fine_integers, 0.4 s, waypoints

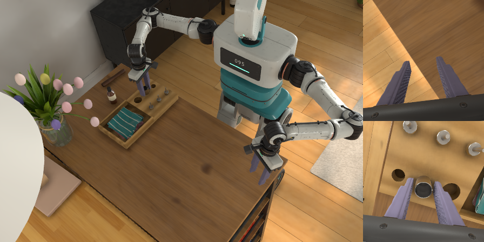R 369 -396 994, 0 0 -100, 98 18 0, 40. L 480 312 1062, 15 -8 -99, -43 -90 0, 51. Base. Camera 1119 608 2344, -42 -44 -80, -63 77 -9
36948,-39628,99421,20167,24084,-15,4008,48022,31223,106244,30149,-6742,2605,5096,0,0,0

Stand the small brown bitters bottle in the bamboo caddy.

36949,-39630,100216,20174,24090,-16,4402,48024,31224,106254,30150,-6743,2607,5096,2,0,-1
